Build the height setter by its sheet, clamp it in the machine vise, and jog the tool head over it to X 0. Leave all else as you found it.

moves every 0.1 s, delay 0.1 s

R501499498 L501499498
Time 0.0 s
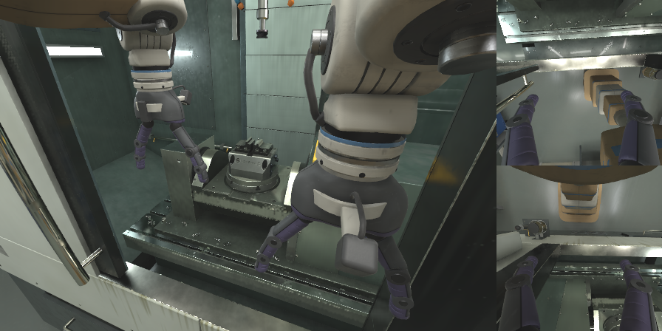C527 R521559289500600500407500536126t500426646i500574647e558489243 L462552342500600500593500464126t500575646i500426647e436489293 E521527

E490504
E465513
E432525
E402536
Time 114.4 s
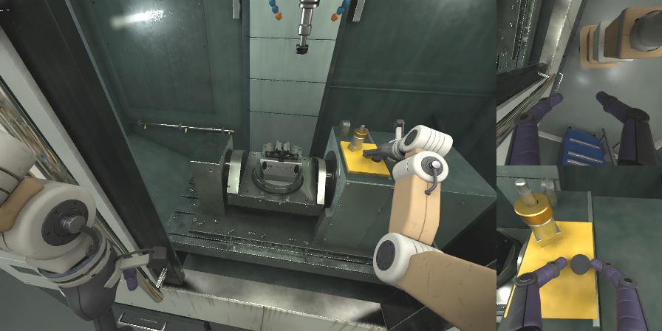C541 R607612390512570570598500482033t500474646i500524647e572599293 L452601279500600500527500404052t500535646i500466647e410498263 E485540

Rt500506500i500501500
Rt500506498i500491497
Rt500518492i500472489
Rt500529485i500458477
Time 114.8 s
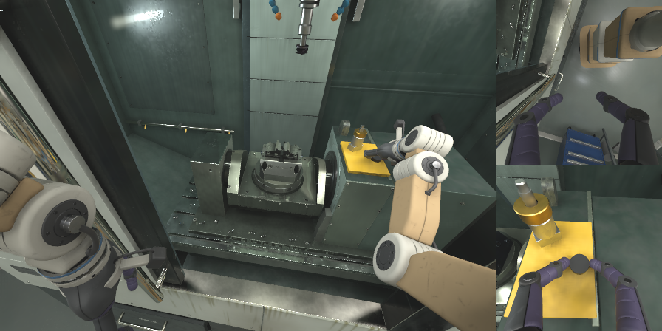C541 R607612390513570570598500482027t500478646i500521646e573599293 L452601279500600500527500404052t500535646i500466647e410497263 E485540

Rt500532484i500456474
R500496498
R499487498
R498475499t500528486i500460477
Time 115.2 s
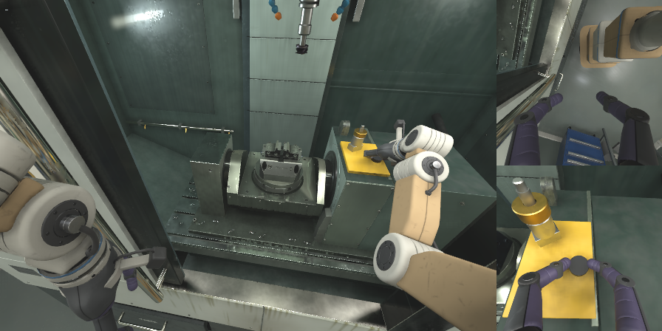C541 R607610390513570570598500482024t500479645i500520645e573599293 L452601279500600500527500404052t500535646i500466647e410497263 E485540

R495463502t500522490i500467484
R492456506t500516494i500475490
R486455510t500518493i500472488
R483459513t500522491i500468484
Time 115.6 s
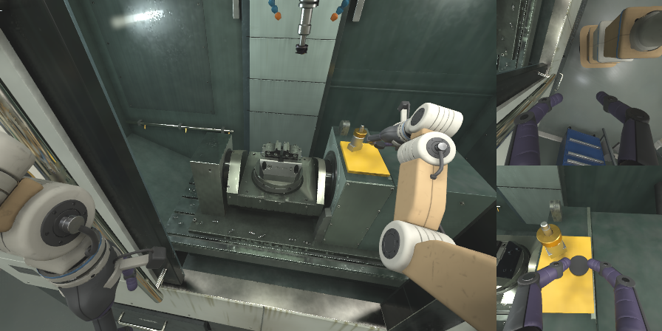C541 R604596393513570570598499482025t500479645i500520646e576593299 L452601279500600500527500404052t500535646i500466647e410497263 E485540

R484466512t500525489i500463481
R489476507t500528487i500460477
R493487502t500530485i500456473
hold
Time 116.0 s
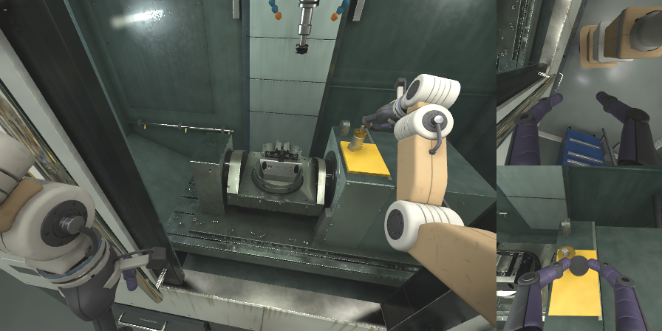C541 R599586397513571570598499482024t500479645i500520646e578586304 L452601278500600500527500404052t500535646i500466647e410497263 E485540

hold
hold
R495498507
R491498514
R489498518
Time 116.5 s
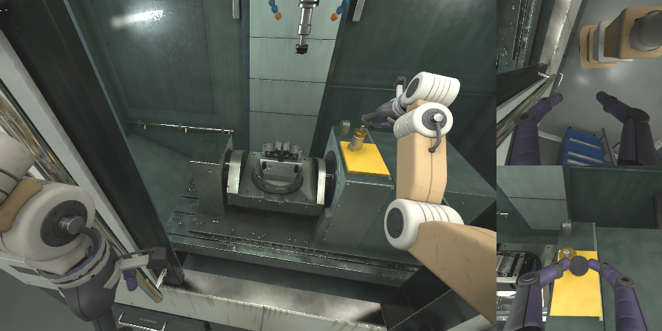C541 R597586400513571570598500482024t500479645i500520646e577584306 L452601279500600500527500404052t500535646i500466647e410497263 E485540

R490499516
R492499511
R494500506
R497501501
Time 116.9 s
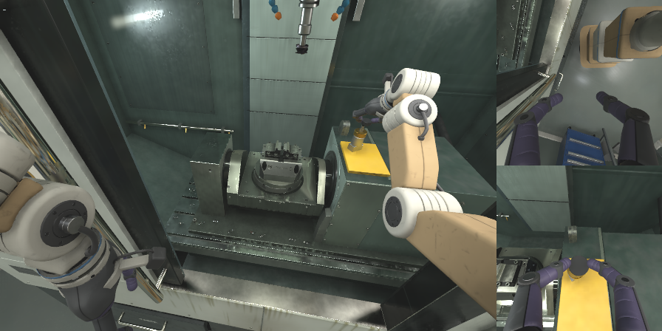C541 R595586405513571570598500482024t500479645i500520646e576581308 L452601278500600500527500404052t500535646i500466647e410497262 E485540

R498502499
R499503498
R499503498
R499504498
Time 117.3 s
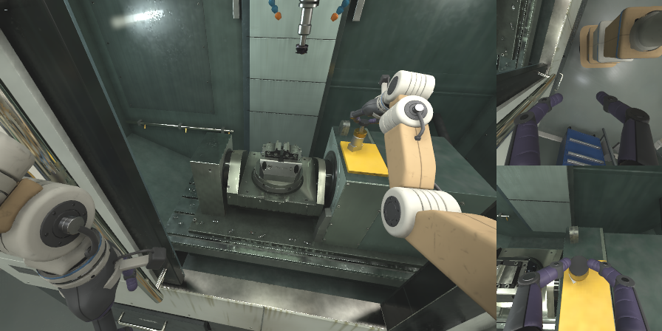C541 R594588406513570570598500482024t500479645i500520646e576582307 L452601278500600500527500404052t500535646i500466647e410497263 E485540

R499505498
R499506498
R499506498
R499506498
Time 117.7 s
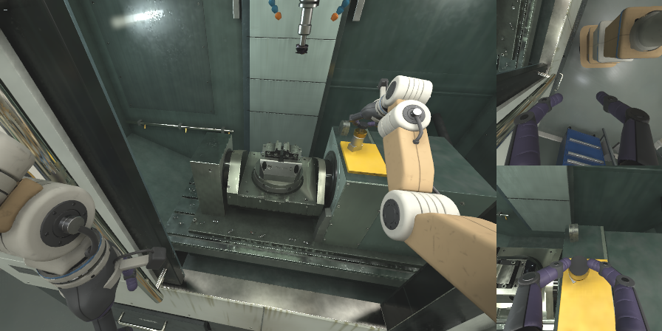C541 R595591406513570570598500482024t500479645i500520646e575583307 L452601278500600500527500404052t500535646i500466647e410497263 E485540

R499508498
R499508498
hold
R499495498t500519490i500473483
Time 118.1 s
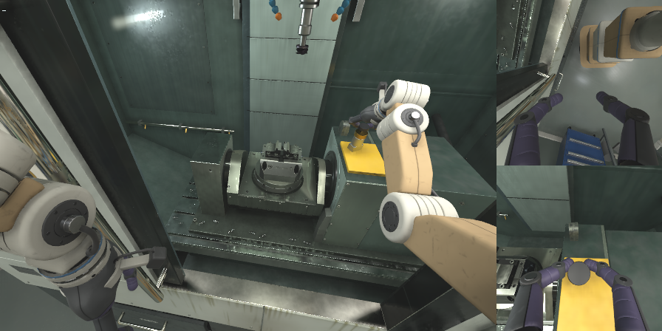C541 R594594406513571570598500482000t500492640i500502639e575584306 L452601279500600500527500404052t500535646i500466647e410497263 E485540

R499488497
R499488497t500494506i500508508
R499493498i500507507
Rt500497504i500505505
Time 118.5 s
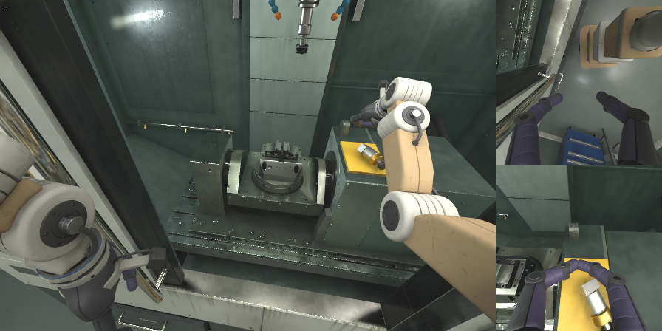C541 R594590406513570570598500482001t500488645i500506645e575583307 L452601278500600500527500404052t500535646i500466647e410497263 E485540

Rt500502501i500499502
Rt500505500
Rt500505500
Rt500505500i500498500
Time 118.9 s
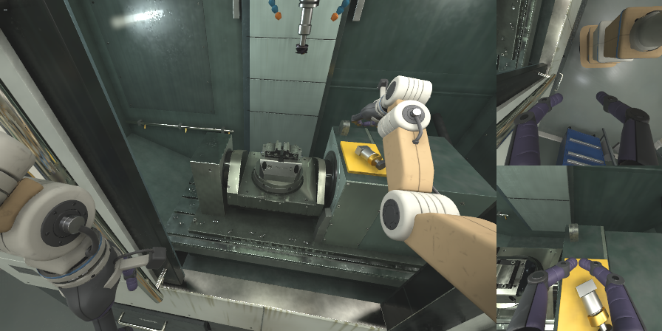C541 R595590406513571570598500482000t500491646i500506647e575583307 L452601278500600500527500404052t500535646i500466647e410497263 E485540

Rt500508496i500488494
Rt500519489i500470482
Rt500517491i500474485
R501500494499499503500t500506495i500486491
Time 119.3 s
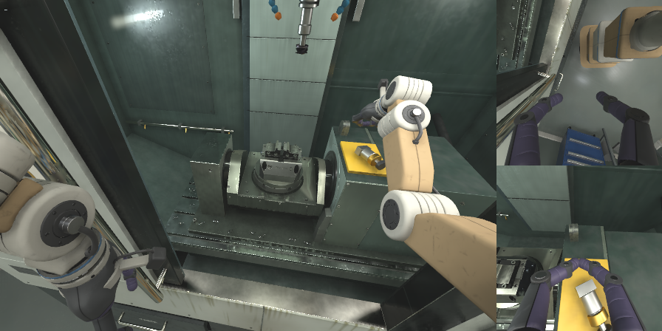C541 R595590406513571570598500482000t500494645i500504646e575583307 L452601278500600500527500404052t500535646i500466647e410497263 E485540

R503501489497498507500t500486500i500511499
R504503485495497511500t500472501i500531501
R506503482494497514500t500472501i500534502
R507505480493497516500t500480501i500526502
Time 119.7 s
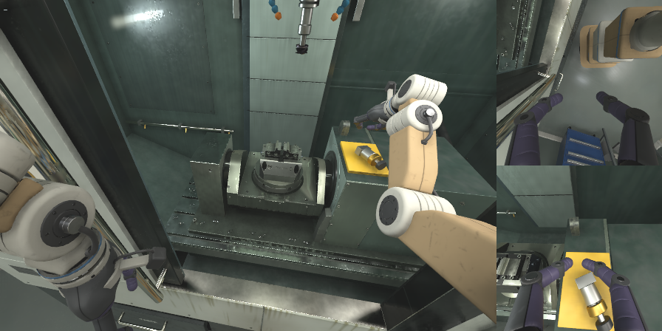C541 R596592401500575566598513486038t500470646i500525647e573582308 L452601278500600500527500404052t500535646i500466647e410497263 E485540

R507505480492497516500t500492500i500512500
R507505481492496515500i500504500
R506505481493496515500
R505504484494497512500
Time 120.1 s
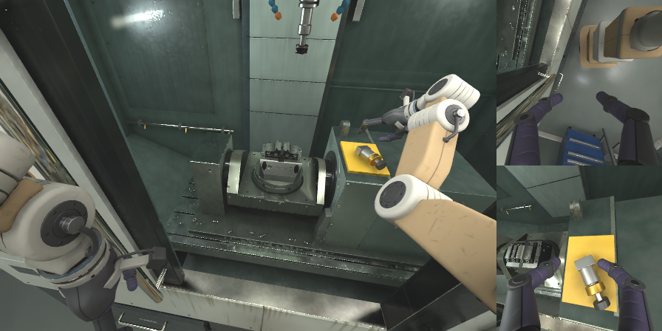C541 R599596393479579557594534488058t500463646i500537647e574577310 L452601278500600500527500404052t500535646i500466647e410497263 E485540

R503502488496498508500t500501500i500499500
R501500493498499504500
R500499496499500502500
hold
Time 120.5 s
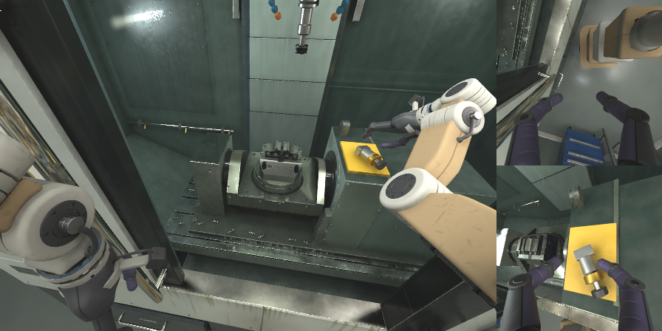C541 R600597391471579554591541489057t500463646i500536647e575576311 L452601278500600500527500404052t500535646i500466647e409497263 E485540

hold
hold
R499498498500499499500
R499498498501497498500
R499497498502494496500
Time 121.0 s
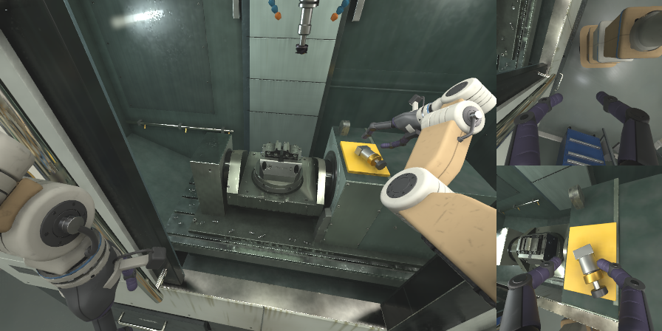C541 R600597391471579554591540490056t500463646i500536647e576576311 L452601278500600500527500404052t500535646i500466647e410497263 E485540

R498497498504490493500
R499497498505486491500
R499497498507483489500
R499496498508480486500
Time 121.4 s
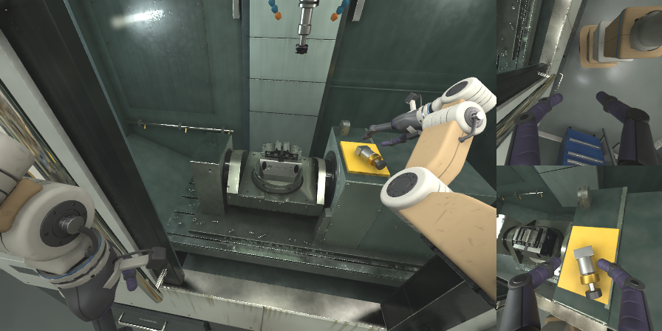C541 R600596391471579554596526514056t500463646i500536647e576575311 L452601278500600500527500404052t500535646i500466647e410497263 E485540

R499496498509477484500
R499496498510474482500
R499496498511471481500
R499495499512468478500
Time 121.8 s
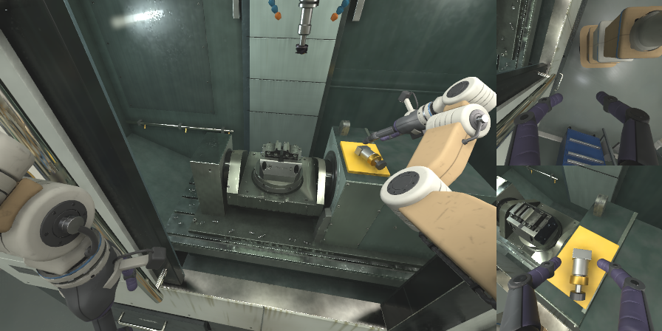C541 R600595391471579554586496551056t500463646i500536647e575575311 L452601278500600500527500404052t500535646i500466647e410497263 E485540

R499495499512466477500e502498500
R499496498513465476500
R499496497514463475500
R499495498514462474500
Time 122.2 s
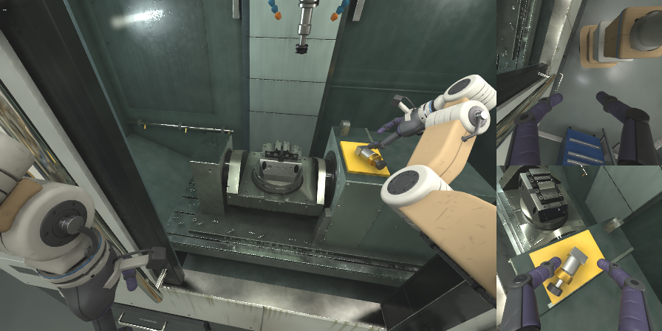C541 R600594391471579554543460581056t500463646i500536647e576575311 L452601278500600500527500404052t500535646i500466647e410497263 E485540

R499495498514461473500
R499495498515462473500e501500499
R499495498515462474500e500501499
R498495498515461473500
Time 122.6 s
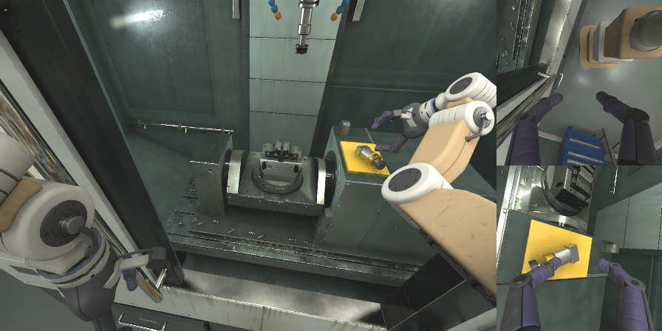C541 R600593391471578555479439576056t500463646i500536647e575574312 L452601278500600500527500404052t500535646i500466647e410497263 E485540

R498495498514462473500
R499495498514463474500
R499496498513465475500
R499496498512467477500e502499500
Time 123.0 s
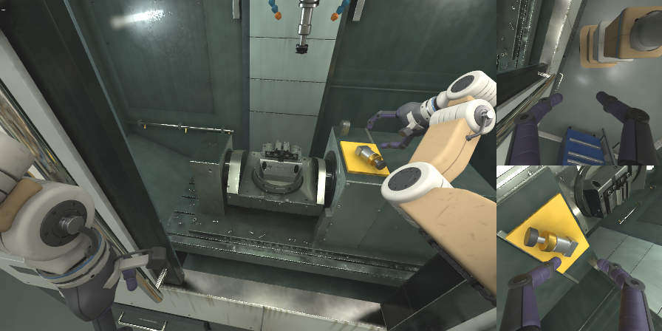C541 R600592391471579555431443544056t500463646i500536647e576573312 L452601278500600500527500404052t500535646i500466647e410497263 E485540

R499495498512469478500e503500499
R499496498511471480500
R499496498510474481500
R499496498509478484500
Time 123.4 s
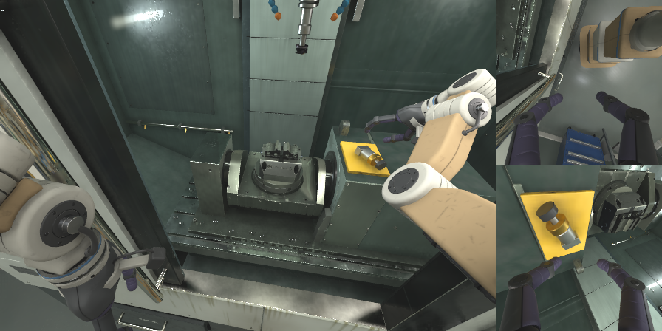C541 R600591391471578555406466498056t500463646i500536647e576573312 L452601278500600500527500404052t500535646i500466647e410497263 E485540

R499496498508480486500
R499497498506483488500
R499497498505487490500
R499497498504491493500
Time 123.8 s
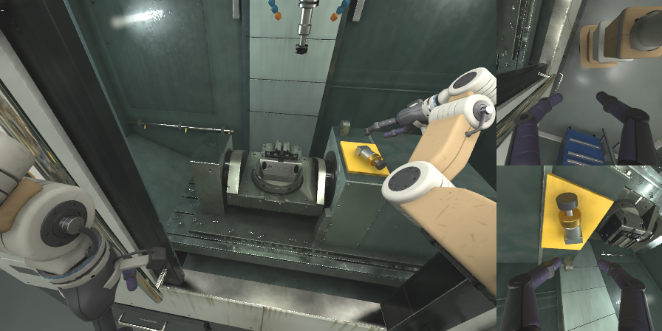C541 R600591391471578555405481476056t500463646i500536647e576573312 L452601278500600500527500404052t500535646i500466647e410497263 E485540

R499498498502495496500
hold
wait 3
R498497498
hold
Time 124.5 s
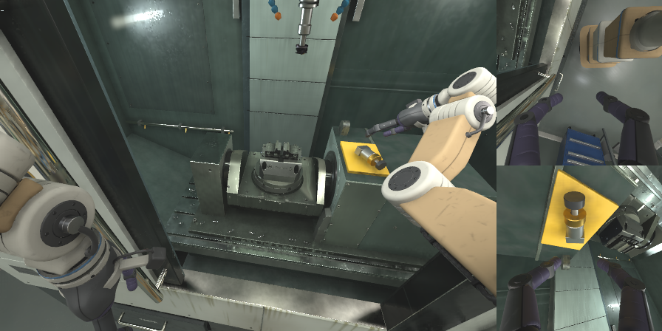C541 R600591391471578555405485472056t500463646i500536647e576573312 L452601278500600500527500404052t500535646i500466647e410497263 E485540

hold
hold
R499509498
R499521498501500499500
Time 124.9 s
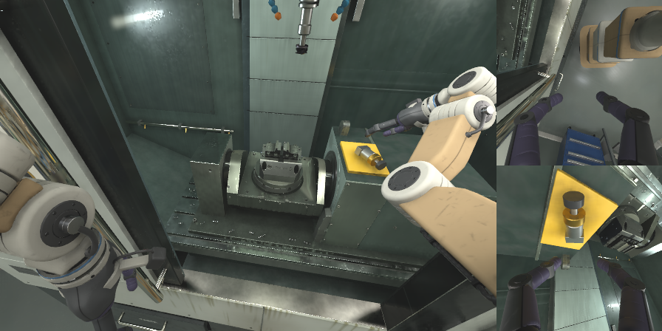C541 R600593391471578555405485472056t500463646i500536647e575574312 L452601278500600500527500404052t500535646i500466647e410497263 E485540

R499530497
R499533497
R499529498
R498522498500500499500
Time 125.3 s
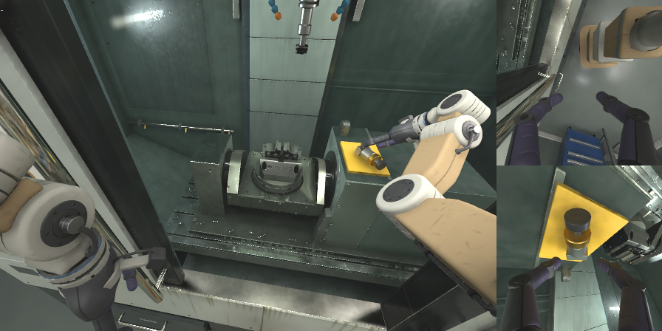C541 R600605391472578555405486472056t500463646i500536647e574580309 L452601278500600500527500404052t500535646i500466647e410497263 E485540

R498515498
R499511497
R499504498501500500500
hold
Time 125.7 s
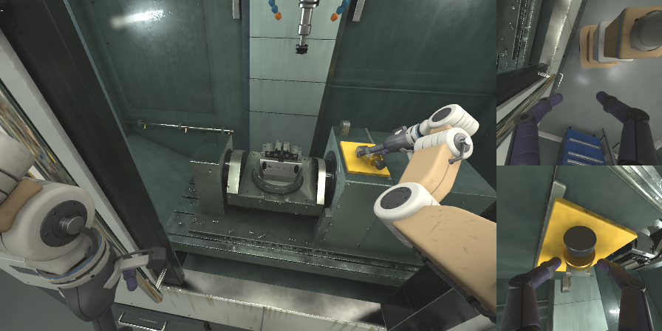C541 R599610390472578556405486471056t500463646i500536647e573582308 L452601278500600500527500404052t500535646i500466647e410497263 E485540

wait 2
Rt500505500i500494500
hold
Rt500505500
Rt500505500i500494500
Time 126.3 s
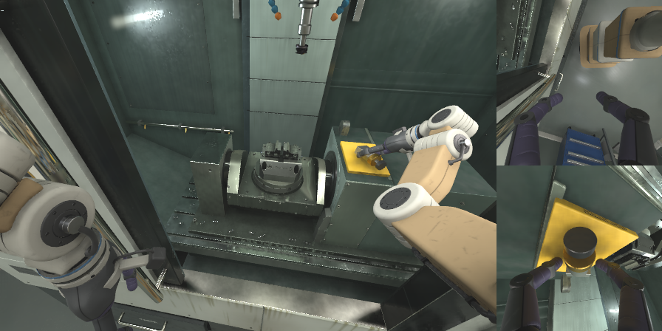C541 R599610390472578556405487471047t500468646i500531647e573582308 L452601278500600500527500404052t500535646i500466647e410497263 E485540

Rt500505500i500494500
Rt500506500i500494500
Rt500506500i500494500
Rt500505500i500494500
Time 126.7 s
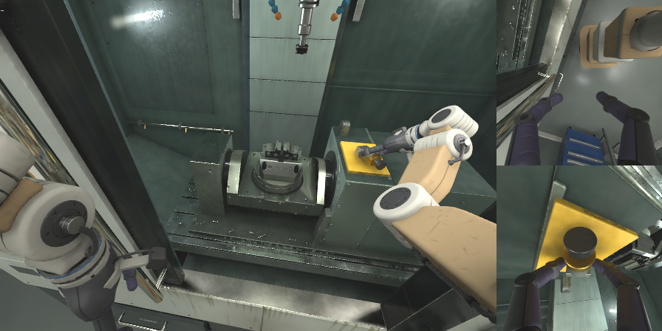C541 R599610390472578556405487471036t500473646i500526647e573582308 L452601278500600500527500404052t500535646i500466647e410497263 E485540

Rt500501500i500494500
R499498498t500507498i500490497
Rt500519493i500473488
Rt500531485i500459476
R500496498t500534483i500455472
R500492498
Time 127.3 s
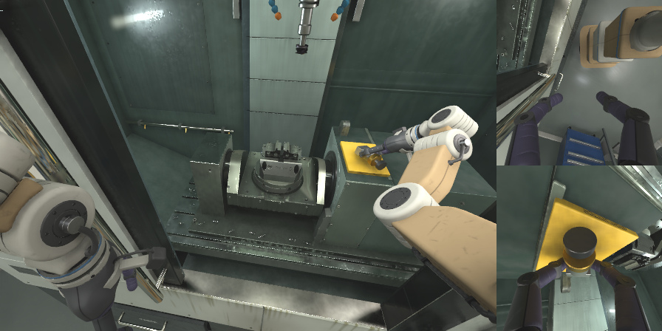C541 R599610390472578556405486471028t500477646i500521646e573582308 L452601278500600500527500404052t500535646i500466647e410497263 E485540

R499486497
R499479497
R499475498
R499471498
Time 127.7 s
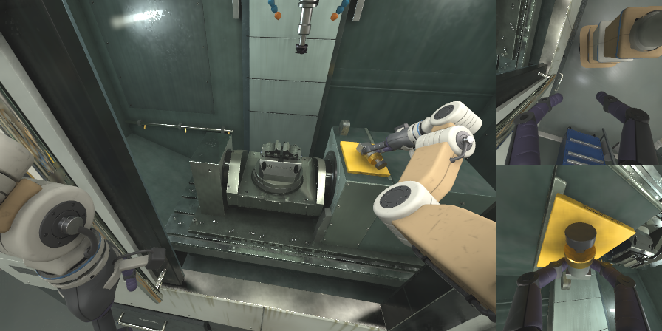C541 R599605390472578556405487472028t500477646i500521646e573580308 L452601278500600500527500404052t500535646i500466647e409497262 E485540

R499471497
R500473497
R499482497
R499489498
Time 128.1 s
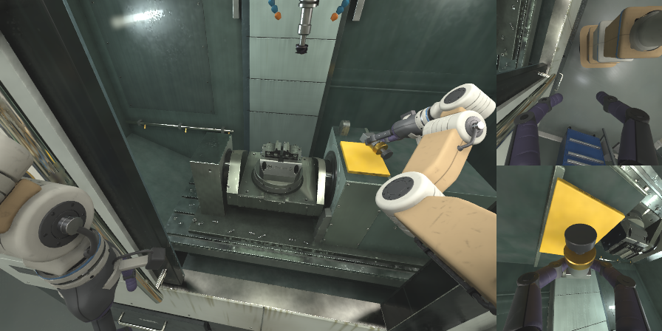C541 R599596390472578556405487472028t500477646i500521646e574577310 L452601278500600500527500404052t500535646i500466647e409497262 E485540

hold
hold
hold
R499496497494518512500
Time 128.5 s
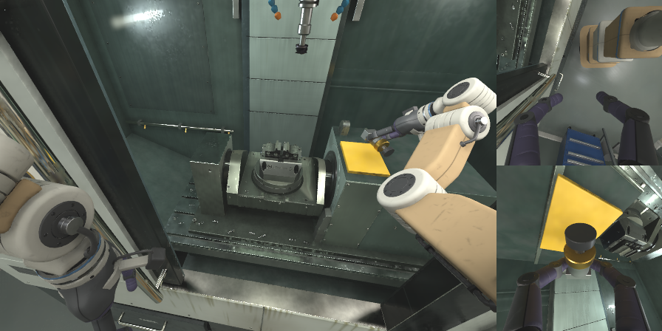C541 R599595390472578556405487471028t500477646i500521646e574576311 L452601278500600500527500404052t500535646i500466647e409497262 E485540

R499496497487536525500
R499497497484545532500
R500497498484545532500
R500496498484545532500
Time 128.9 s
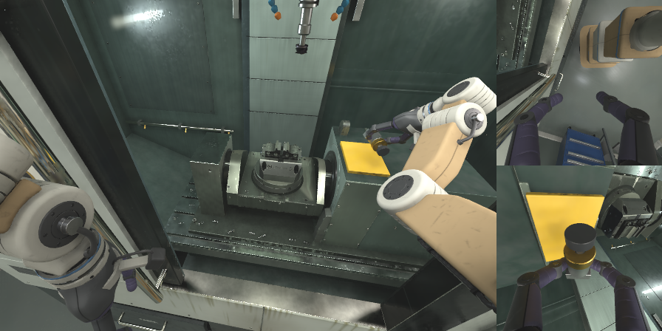C541 R599595390472578556414454522028t500477646i500521646e574577310 L452601278500600500527500404052t500535646i500466647e409497262 E485540

R499496498484544532500
R498496497484544532500
R499496497484546532500
R499496497484545532500
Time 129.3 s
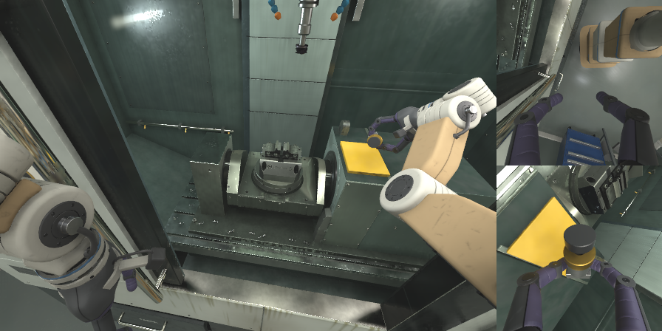C541 R599595390472578556483439577028t500477646i500521646e576576311 L452601278500600500527500404052t500535646i500466647e409497262 E485540

R499497497484544531500e506488505
R499496498484545532500
R500496497484545532500
R499496497484546533500
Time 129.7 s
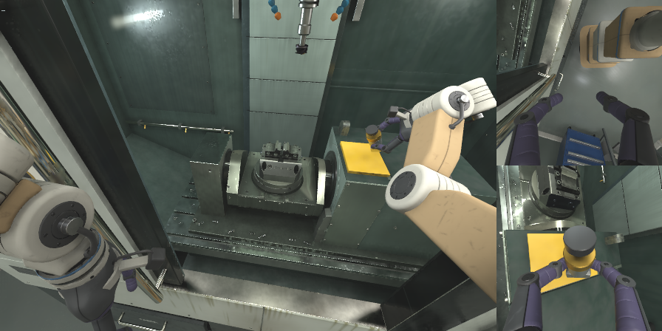C541 R599596390472578556549461578028t500477646i500521646e578572312 L452601278500600500527500404052t500535646i500466647e409497262 E485540

R498497498486542530500
R497497502494528521500
R495498507503515512500
R492500513511508508500
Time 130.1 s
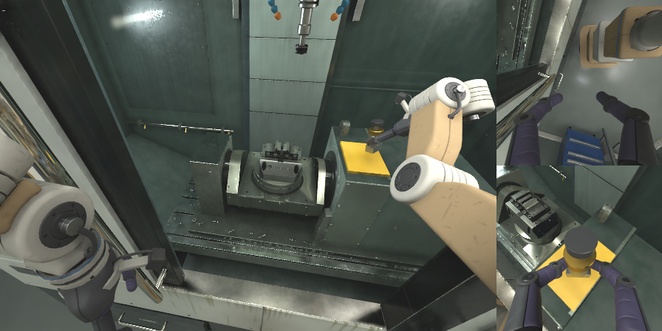C541 R599596392472576559589497546028t500477645i500521646e576569313 L452601278500600500527500404052t500535646i500466647e409497262 E485540

R491501517514508507500
R492502514512507506500
R494501509508505504500
R497499503505503502500
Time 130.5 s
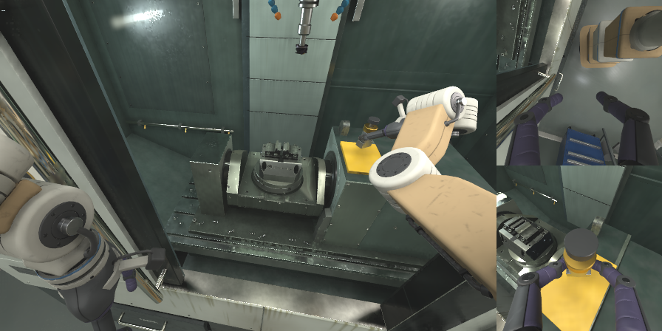C541 R596598399472561574593500536028t500477645i500521646e566567315 L452601278500600500527500404052t500535646i500466647e410497262 E485540

hold
hold
hold
hold
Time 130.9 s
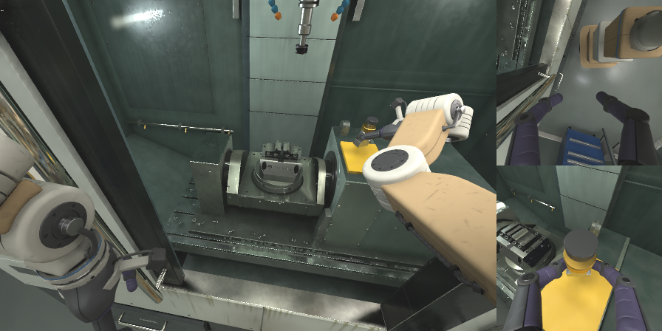C541 R596598400472560575594500535028t500477645i500521646e565567315 L452601278500600500527500404052t500535646i500466647e409497262 E485540

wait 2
R499495497
hold
R499496497
hold
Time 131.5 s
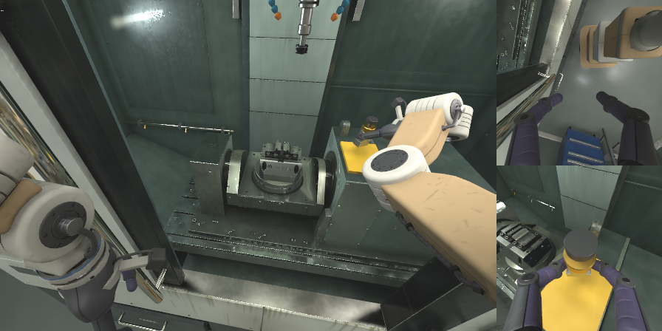C541 R596598400472560575594500535028t500477645i500521646e565567315 L452601278500600500527500404052t500535646i500466647e409497262 E485540

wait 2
Re498507498
Re497514495
Re497516494
R499496497e497513495
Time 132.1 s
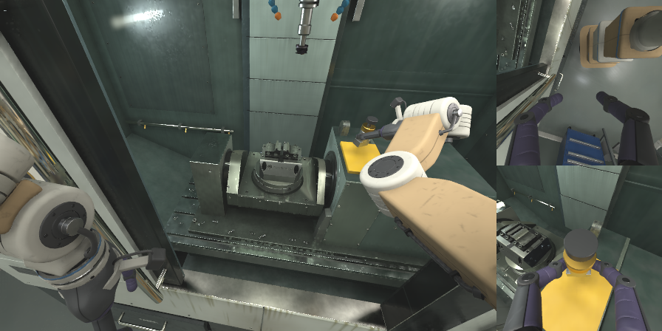C541 R596598400472560575594500535028t500477645i500521646e564572313 L452601278500600500527500404052t500535646i500466647e409497262 E485540

Re497511496
Re499509496
hold
Re501504498
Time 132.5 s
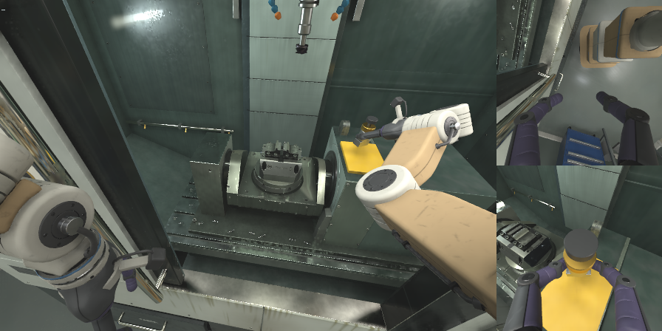C541 R596597400472561575594500535028t500477645i500521646e563576311 L452601278500600500527500404052t500535646i500466647e409497262 E485540

hold
hold
hold
R499502498499500499500
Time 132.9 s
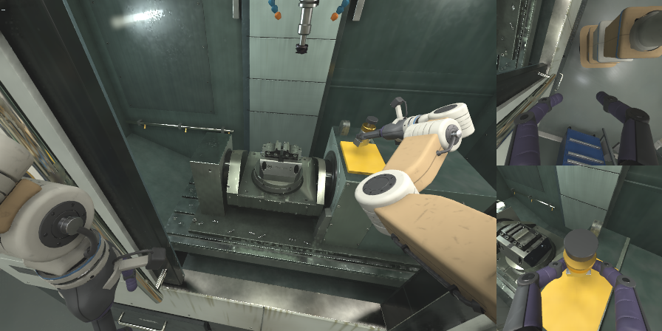C541 R596597400472560575594500535028t500477645i500521646e563577311 L452601278500600500527500404052t500535646i500466647e409497262 E485540

R499507498497500499500
R499511498496500498500
R500510498497501498500
R499508498498501499500
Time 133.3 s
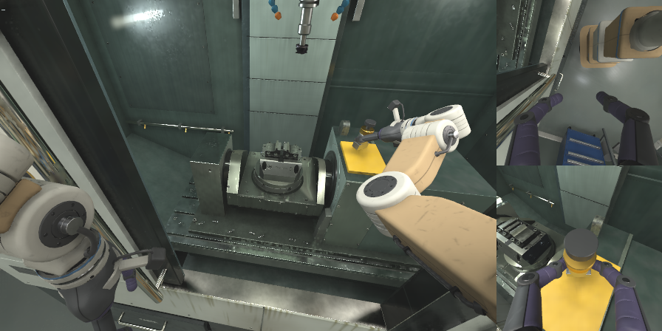C541 R596602400474564572594499535028t500477645i500521646e564578310 L452601278500600500527500404052t500535646i500466647e409497262 E485540

R499505497499500500500
R499503497
R499501498
R499499498
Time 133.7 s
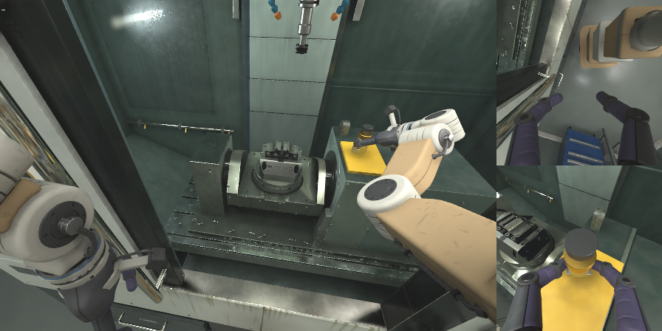C541 R596605400474565571594500534028t500477645i500521646e565579309 L452601278500600500527500404052t500535646i500466647e409497262 E485540

hold
hold
hold
hold
